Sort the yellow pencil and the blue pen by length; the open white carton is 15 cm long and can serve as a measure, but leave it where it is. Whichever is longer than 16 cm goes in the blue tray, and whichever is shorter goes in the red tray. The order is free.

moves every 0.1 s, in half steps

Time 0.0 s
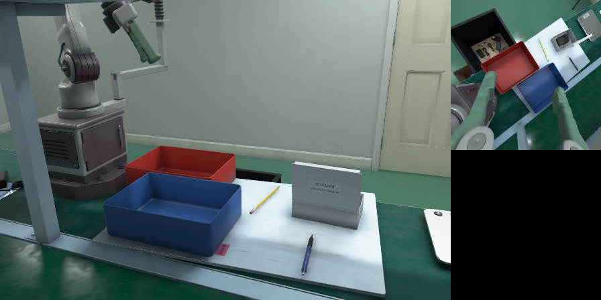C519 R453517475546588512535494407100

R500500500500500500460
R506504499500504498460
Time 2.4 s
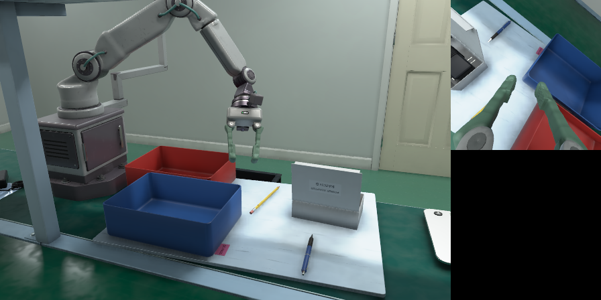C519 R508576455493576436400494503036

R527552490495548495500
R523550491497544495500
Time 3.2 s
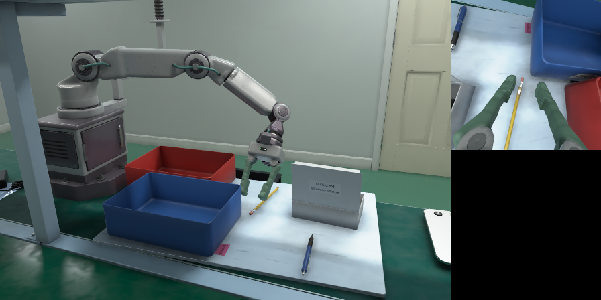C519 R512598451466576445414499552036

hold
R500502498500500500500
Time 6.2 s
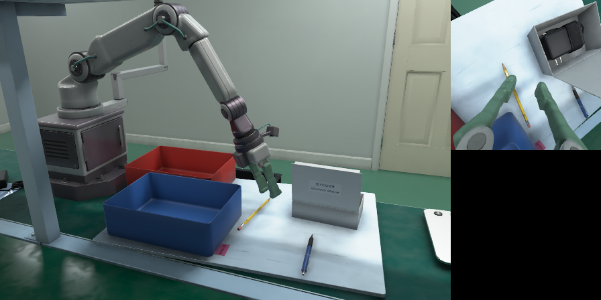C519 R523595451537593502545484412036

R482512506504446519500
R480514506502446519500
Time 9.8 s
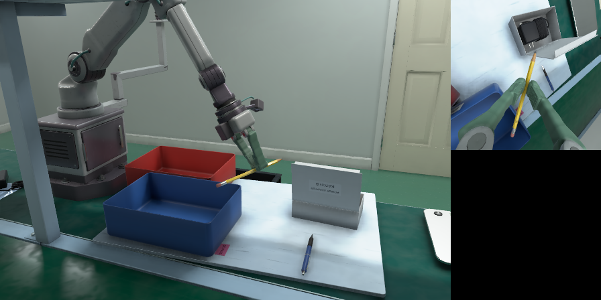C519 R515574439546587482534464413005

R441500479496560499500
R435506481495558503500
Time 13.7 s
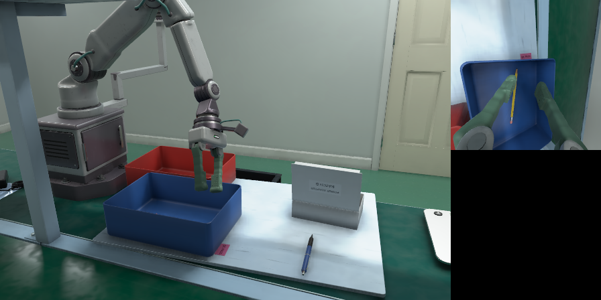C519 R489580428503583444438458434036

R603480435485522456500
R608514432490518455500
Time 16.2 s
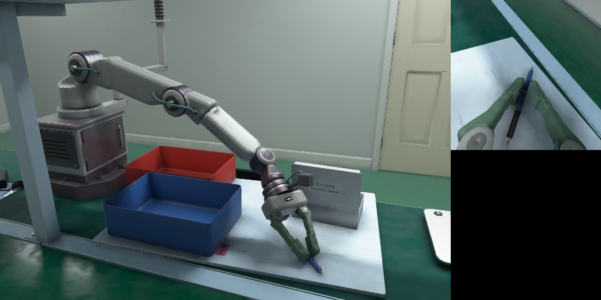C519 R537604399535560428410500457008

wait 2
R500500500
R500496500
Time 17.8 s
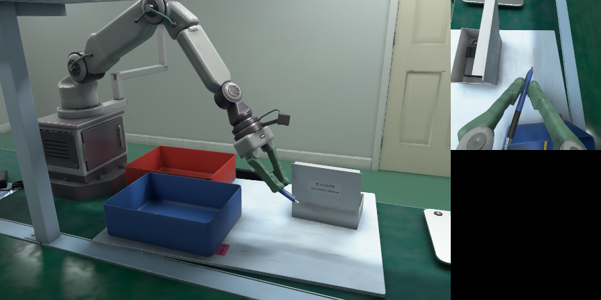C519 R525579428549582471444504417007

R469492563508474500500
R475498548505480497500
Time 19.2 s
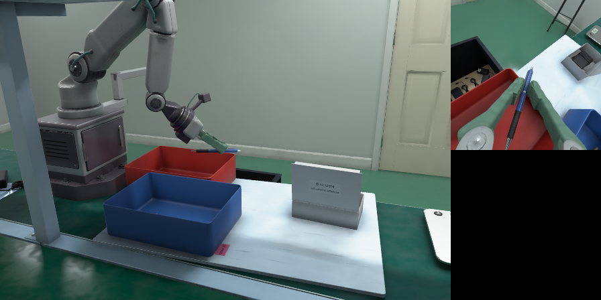C519 R493579487572565526533502406007

R451530544501468488500
R470526524502482492500
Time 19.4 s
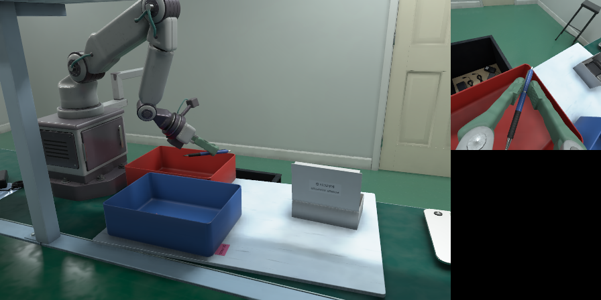C519 R487582492571561535544500410007

R488518510500492498500
hold
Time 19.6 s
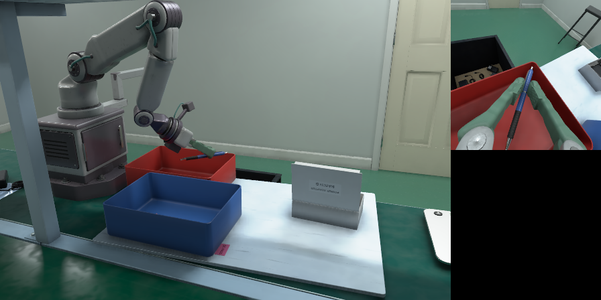C519 R486584494571560537547499412007

hold
hold
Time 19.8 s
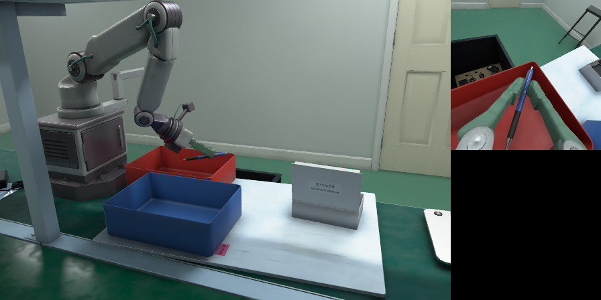C519 R486584493571560537547499412007

R500512500
R500526500
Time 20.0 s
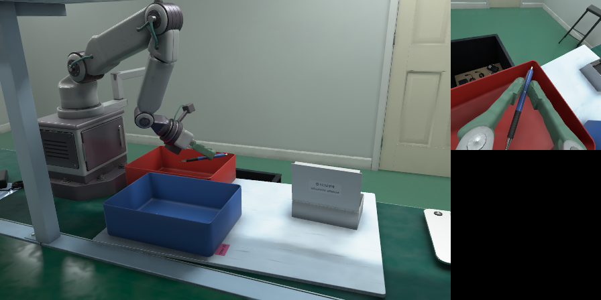C519 R486586494571560537547499412007

R500546498
R501558496
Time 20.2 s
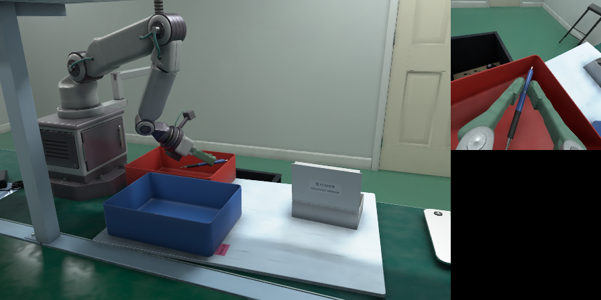C519 R486591493571560537547499412007

R501558496
R500550498
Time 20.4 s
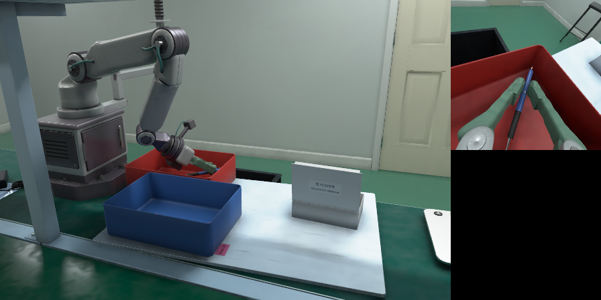C519 R486598493571560537547499412007

R500536498
R498526498
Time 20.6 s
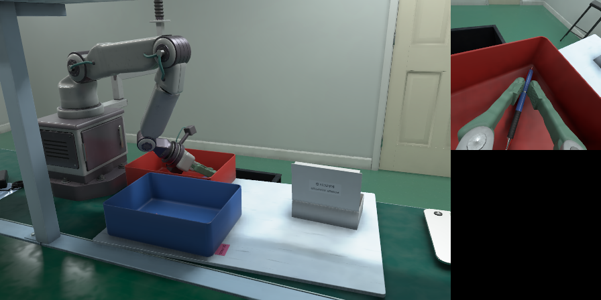C519 R486601493571560537547499412007

R498516498
R500510500
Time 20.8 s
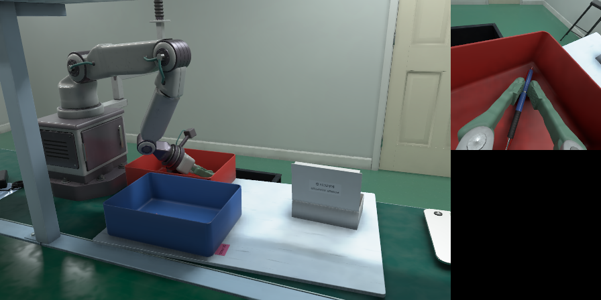C519 R486603492571560537547499412007

hold
R500500500500500500514
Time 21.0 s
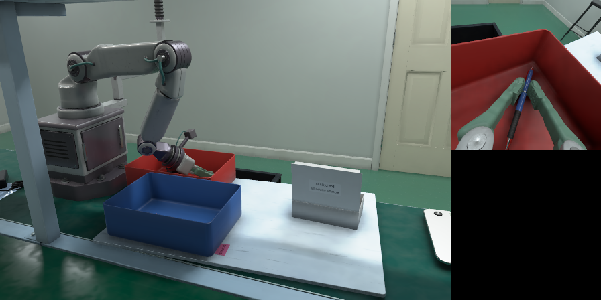C519 R486603493571560537547499412007

hold
R500500500
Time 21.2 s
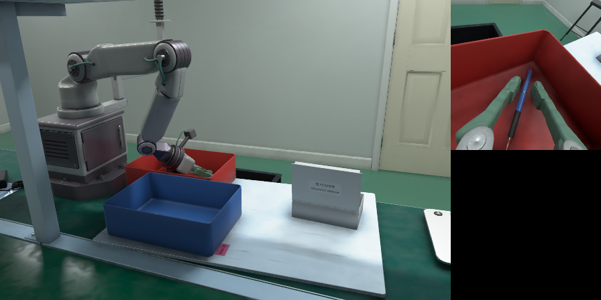C519 R486603492571560537547499412022

hold
hold
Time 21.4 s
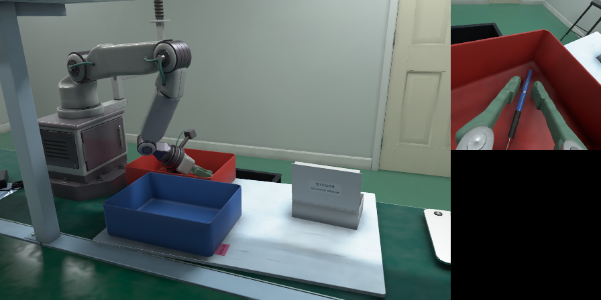C519 R486603493571560537547499412022

hold
R500494500
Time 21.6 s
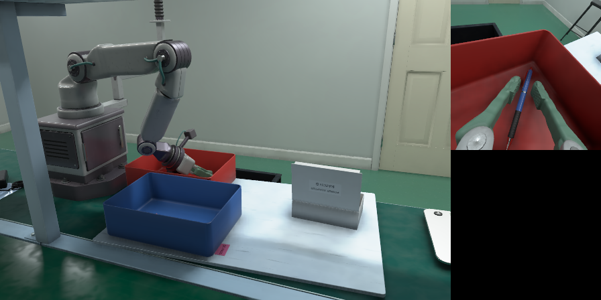C519 R486603493571560537547499412022

R502484500
R502462500498500502500
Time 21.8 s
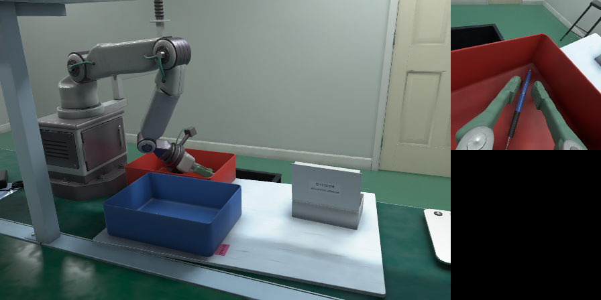C519 R486601493570561537547499412022

R500442500495498505500
R499430504491494514500
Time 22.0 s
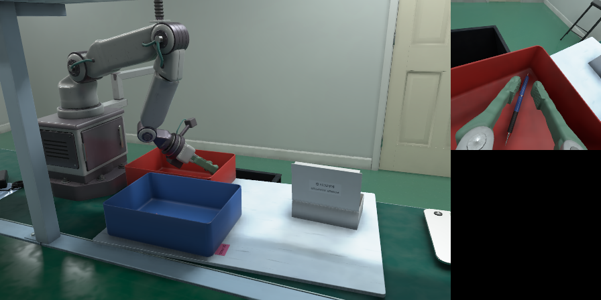C519 R486594493568563536548498412022

R496426507487490520540
R501418515494484509540
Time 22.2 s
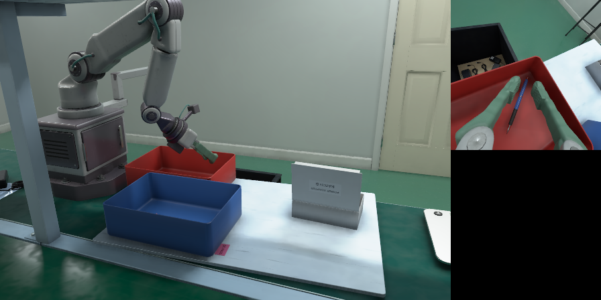C519 R486585494562570536552498415027

R507410522505480495540
R510424521511482486540
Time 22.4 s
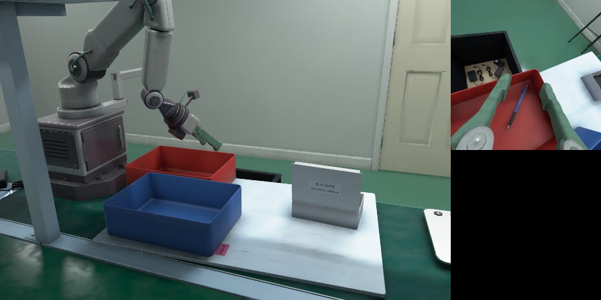C519 R487575496561567542558498419065

R507450514514488485526
R505474507510494490500
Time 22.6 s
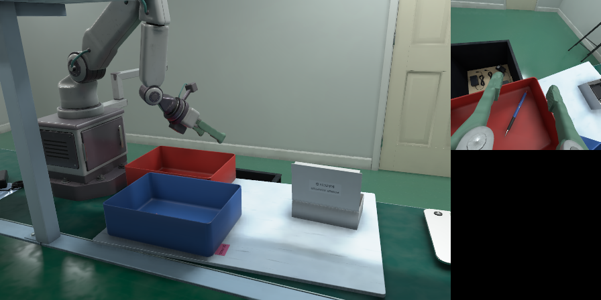C519 R487571498563561548561499421080

hold
R502498502
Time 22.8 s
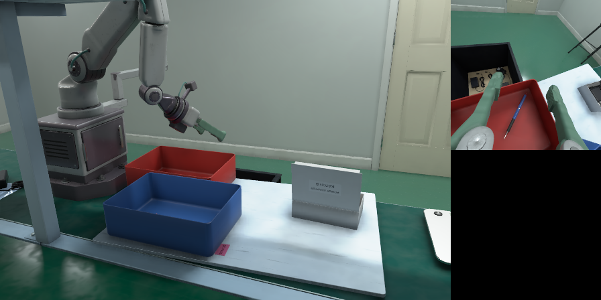C519 R487570498563561548561499421080

R500500500500500498500
R500500500
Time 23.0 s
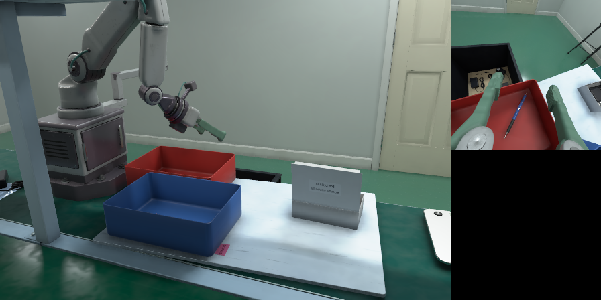C519 R487570498564560549561499421080

hold
hold
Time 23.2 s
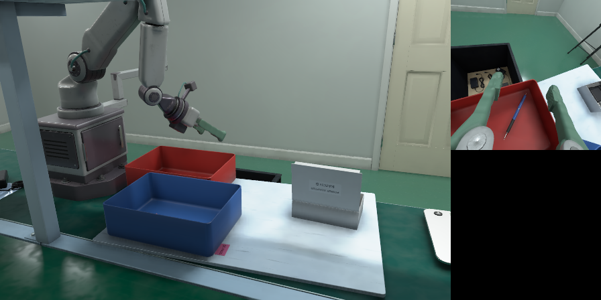C519 R487570498564560549561499421080

hold
hold
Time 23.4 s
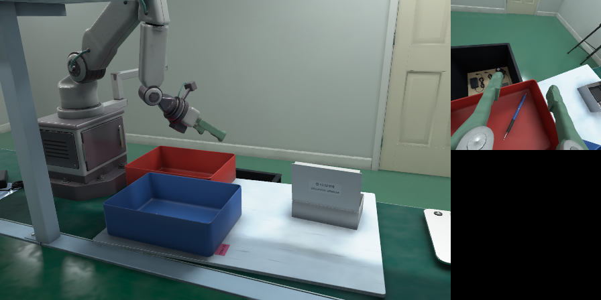C519 R487570498564560549561499421080

hold
hold
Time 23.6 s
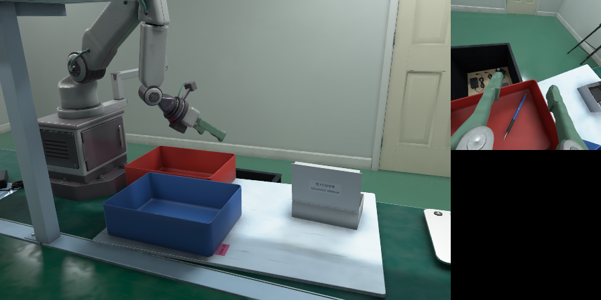C519 R487570498564560549561499421080

hold
hold
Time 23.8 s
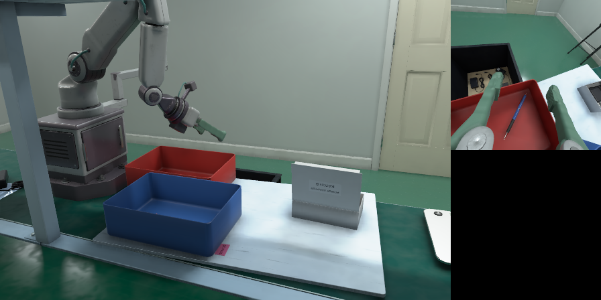C519 R487570498564560549561499421080

done
